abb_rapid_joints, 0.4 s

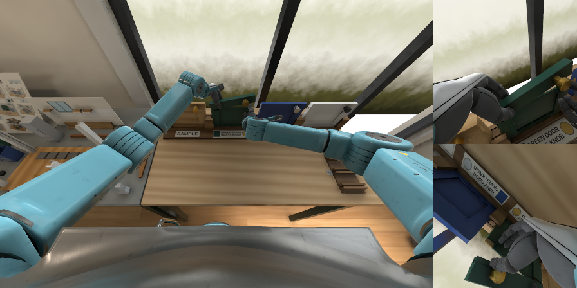R joints 62 29 -88 91 7 -62 -95, 613 -146 163, 100 0 0, 0 1 -100, 36, tips 18 18 125, 24 69 125, 7 69 125. L joints 58 -1 -40 54 28 -55 42, 650 -16 178, 1 -43 -90, -100 -1 0, 13, tips 14 -33 124, 24 -60 126, 6 -61 125. Torso joints 388. Base. Head 0 56. Camera 113 0 632, 56 0 -83, 0 -100 0
T_ROB_R: MoveAbsJ [61.9,29.3,-87.8,91.1,6.6,-61.7,-94.7], vmax, fine, tool0;
T_ROB_R: g_MoveTo 35.6;
T_ROB_R: Set_thumb [18.1,18.4,124.7];
T_ROB_R: Set_index [24.1,69.0,125.5];
T_ROB_R: Set_middle [6.5,68.8,125.2];
T_ROB_L: MoveAbsJ [57.7,-1.0,-39.7,54.0,28.1,-55.2,41.9], vmax, fine, tool0;
T_ROB_L: g_MoveTo 12.8;
T_ROB_L: Set_thumb [13.9,-32.7,124.5];
T_ROB_L: Set_index [23.8,-60.3,125.6];
T_ROB_L: Set_middle [6.3,-60.9,124.8];
Set_torso [387.6];
Set_base [0.0,0.0,0.0];
Set_head [0.0,56.0];

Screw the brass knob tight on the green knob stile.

T_ROB_R: MoveAbsJ [66.7,17.2,-99.0,80.6,4.4,-82.9,-112.7], vmax, fine, tool0;
T_ROB_R: g_MoveTo 35.5;
T_ROB_R: Set_thumb [11.3,20.3,124.5];
T_ROB_R: Set_index [24.1,66.1,125.5];
T_ROB_R: Set_middle [6.5,66.4,125.2];
T_ROB_L: MoveAbsJ [57.5,-1.5,-40.0,52.8,28.2,-54.5,41.5], vmax, fine, tool0;
T_ROB_L: g_MoveTo 0.0;
T_ROB_L: Set_thumb [17.1,-60.8,113.5];
T_ROB_L: Set_index [20.7,-42.4,118.6];
T_ROB_L: Set_middle [5.4,-51.0,120.7];
Set_base [0.0,0.1,0.0];
